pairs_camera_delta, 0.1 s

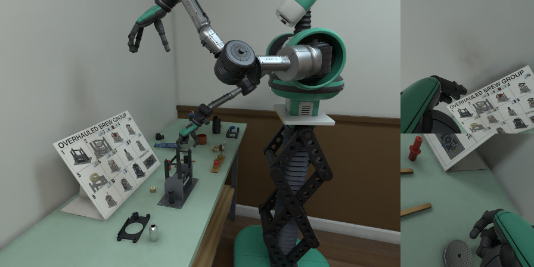R -68 77 1307, 2 93 37, -97 10 -20, 38, tips 15 11 114, 15 83 115, 6 44 75, -10 40 66, -22 39 59. L -172 -297 848, 1 94 35, 99 3 -12, 96, tips 15 12 123, 21 -106 124, 4 -106 125, -13 -107 122, -28 -104 102. Base. Camera 551, -2 -94 -35

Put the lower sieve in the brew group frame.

R: position x=+0 y=-1 z=+0 rotation rx=-0.1 ry=-0.1 rz=+0.3 grip=+1 thumb thumb_x=+0 thumb_y=+0 thumb_z=+0 index index_x=+0 index_y=+0 index_z=+0 middle middle_x=+0 middle_y=+0 middle_z=+0 ring ring_x=+0 ring_y=+0 ring_z=+0 little little_x=+1 little_y=+0 little_z=+1 | L: position x=+0 y=+0 z=+0 | base forward=+0 left=+0 turn_left=+0.0
